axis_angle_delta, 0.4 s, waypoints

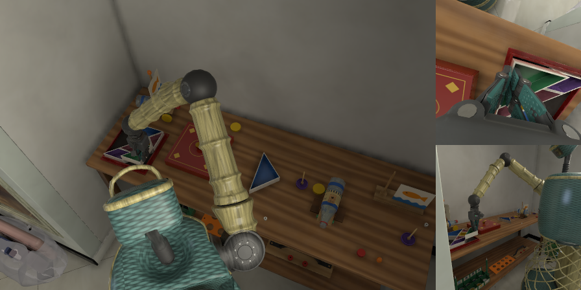R 707 72 830, 1 2 -100, 61 80 2, 3. Camera -366 -129 2309, 57 -8 -82, -24 -97 -8

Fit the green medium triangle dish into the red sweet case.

position: -0.1 0.1 -0.8; rotation: 0.83 -0.56 0.00 1.1; gripper: 0.0
